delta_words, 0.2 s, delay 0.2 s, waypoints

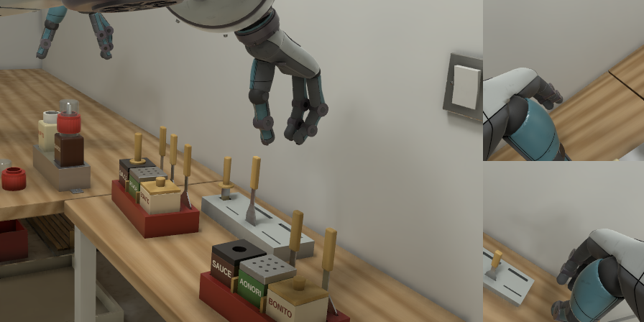R 80 272 1088, 1 100 0, 84 -1 54, 28, tips 21 34 153, 30 82 155, 6 82 154. L -354 252 1608, 0 100 0, -90 0 -44, 119, tips 21 14 152, 30 -130 154, 6 -130 154. Base. Camera 516, 2 29 96, 100 -7 0

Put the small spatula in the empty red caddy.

R left 20 down 28 away 101 ccw 3 close 1t500500500i500499500m500500500 L up 1 tipaway 0 B500500500
